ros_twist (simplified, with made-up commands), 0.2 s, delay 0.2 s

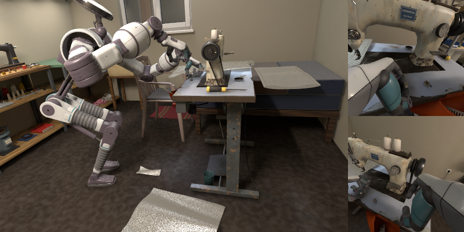R 665 -299 912, 10 33 -94, 96 -28 0, 13, tips 24 34 133, 26 82 135, 8 54 93. L 776 -67 762, -26 -58 -77, -94 34 5, 9, tips 24 -37 133, 26 -76 135, 9 -55 79. Base. Camera 522 -1602 1132, 6 92 -39, 99 -10 -8

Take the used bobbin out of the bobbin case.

right_twist: {linear: {x: 0.000, y: 0.000, z: 0.000}, angular: {x: 0.00, y: 0.00, z: 0.00}}
right_gripper: {position: 0.013}
right_thumb: {thumb_x: 0.000, thumb_y: 0.000, thumb_z: 0.000}
right_index: {index_x: 0.000, index_y: 0.000, index_z: 0.000}
right_middle: {middle_x: 0.000, middle_y: 0.000, middle_z: 0.000}
left_twist: {linear: {x: -0.005, y: -0.001, z: -0.006}, angular: {x: 0.00, y: 0.00, z: 0.00}}
left_gripper: {position: 0.000}
left_thumb: {thumb_x: 0.000, thumb_y: 0.000, thumb_z: 0.000}
left_index: {index_x: 0.000, index_y: 0.000, index_z: 0.000}
left_middle: {middle_x: 0.000, middle_y: 0.000, middle_z: 0.000}
cmd_vel: {linear: {x: 0.000, y: 0.000}, angular: {z: 0.00}}
